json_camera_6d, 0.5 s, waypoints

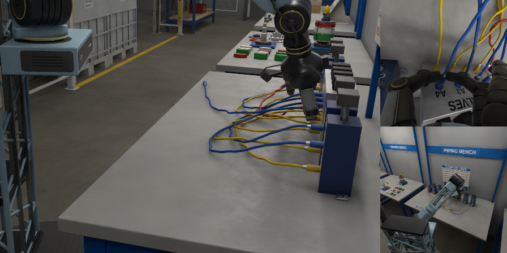R 310 -38 1249, 26 80 55, 2 -57 82, 7, tips 0 -17 156, 30 114 166, 0 14 159, -30 114 166. Base. Camera 1293, 4 -94 -33
{"arm": {"position": [0.310, -0.038, 1.249], "rotation": [-0.964, 0.204, 0.171, 0.025, -0.571, 0.821], "gripper": 0.007, "thumb": [0.000, -0.017, 0.156], "index": [0.030, 0.114, 0.166], "middle": [0.000, 0.014, 0.159], "ring": [-0.030, 0.114, 0.166]}, "base": [0.000, 0.000, 0.000]}

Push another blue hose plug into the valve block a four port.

{"arm": {"position": [0.330, -0.037, 1.245], "rotation": [-0.964, 0.207, 0.166, 0.018, -0.572, 0.820], "gripper": 0.000, "thumb": [0.000, -0.002, 0.148], "index": [0.030, 0.103, 0.172], "middle": [0.000, -0.012, 0.144], "ring": [-0.030, 0.098, 0.175]}, "base": [0.000, 0.000, 0.000]}
